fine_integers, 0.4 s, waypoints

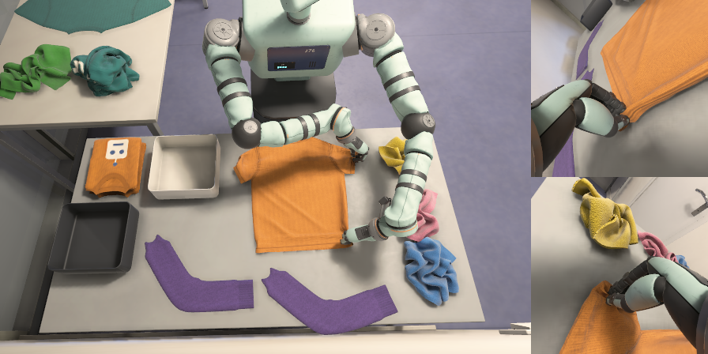R 357 203 784, 0 0 -100, 54 84 0, 0, tips 14 34 105, 18 44 106, 3 41 105. L 651 145 785, 0 0 -100, -18 98 0, 0, tips 13 -39 102, 19 -46 105, 5 -45 104. Base. Camera 897 -98 1797, -42 -2 -91, 3 100 -3
35707,20279,78438,8927,30117,-4,0,1410,3368,10472,1802,4414,10596,312,4087,10474,65075,14490,78496,-2762,31268,-66,0,1331,-3902,10155,1890,-4617,10475,542,-4527,10361,0,0,0

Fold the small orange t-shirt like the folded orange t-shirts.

35777,19503,81337,8283,30315,-10,0,1879,7106,8103,1496,1707,8998,477,2898,9788,65034,14063,79853,-2760,31262,-53,0,1782,-6583,8434,1554,-2335,9189,440,-3517,9832,14,3,1
